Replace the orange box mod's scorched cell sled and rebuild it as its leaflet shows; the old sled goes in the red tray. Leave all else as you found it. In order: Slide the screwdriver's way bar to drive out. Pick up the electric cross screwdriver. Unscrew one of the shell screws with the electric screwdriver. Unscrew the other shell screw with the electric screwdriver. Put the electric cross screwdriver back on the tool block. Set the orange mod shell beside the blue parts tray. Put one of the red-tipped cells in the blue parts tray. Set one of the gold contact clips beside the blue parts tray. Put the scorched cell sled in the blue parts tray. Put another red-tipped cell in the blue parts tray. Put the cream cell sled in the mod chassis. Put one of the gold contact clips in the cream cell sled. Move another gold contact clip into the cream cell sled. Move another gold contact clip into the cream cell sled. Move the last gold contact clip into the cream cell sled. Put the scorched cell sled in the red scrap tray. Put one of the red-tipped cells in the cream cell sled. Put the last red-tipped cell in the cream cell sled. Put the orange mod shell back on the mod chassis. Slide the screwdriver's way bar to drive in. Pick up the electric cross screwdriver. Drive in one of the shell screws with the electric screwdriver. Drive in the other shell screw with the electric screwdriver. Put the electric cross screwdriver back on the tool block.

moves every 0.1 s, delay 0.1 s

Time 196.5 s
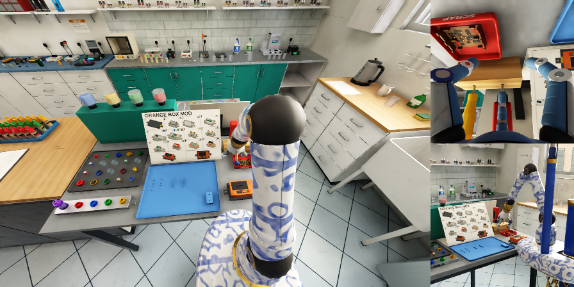C547 R528657383500590543414478546092t500446647i546527647m454527647e528540301

R499495484498499500500
R498487484493493499500
R497479488488486497500e504494488
R496473493484481496500
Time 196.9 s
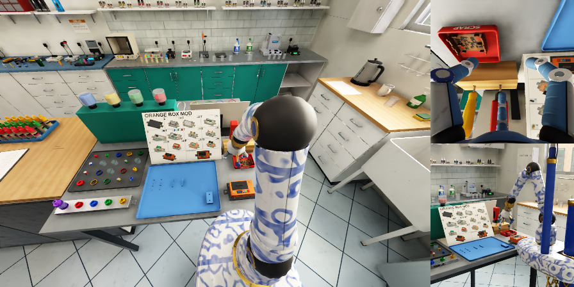C547 R527652376498594535409484538092t500446647i546527647m453527647e529537295

R494471496482478495500
R495472498481478495500
R495473498482480495500
R496480498486485496500
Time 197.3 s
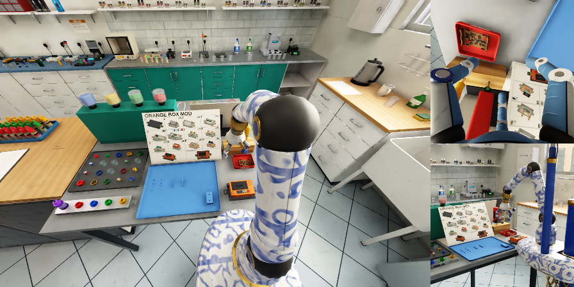C547 R525640374498600508401498510092t500446647i546527647m453527647e529538298

R497487498491490498500
hold
R500498500
R500500500499500500500
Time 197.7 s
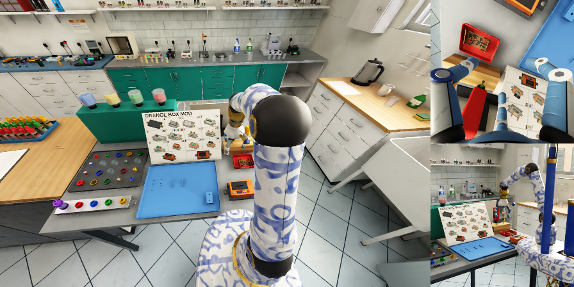C547 R524637373500600500400500501092t500446647i546527647m453527647e529539300

hold
hold
hold
hold
R500500510t500501500i498499500m502499500
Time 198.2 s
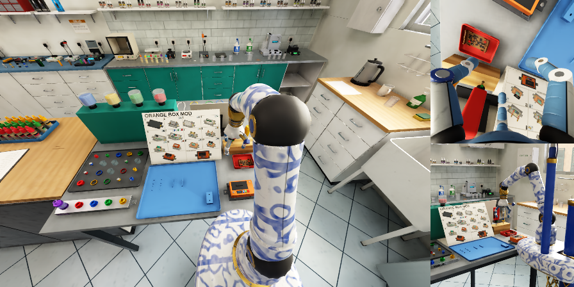C547 R524637373500600500400500501092t500446647i546527647m453527647e529539300

R501500521t500506500i492495500m508496500
R501501533t500501500i498499500m502499500
R501502540501500500500t500507499i492495499m508495499
R501503540t500499500i503502500m498501500
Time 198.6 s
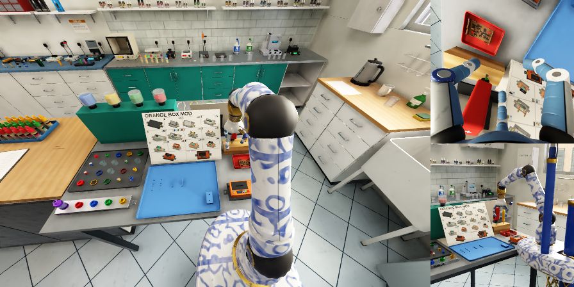C547 R525637384500600499400500501084t500449647i542525647m457525647e528543307

R501503536
R499502531
R497502526
R495502519
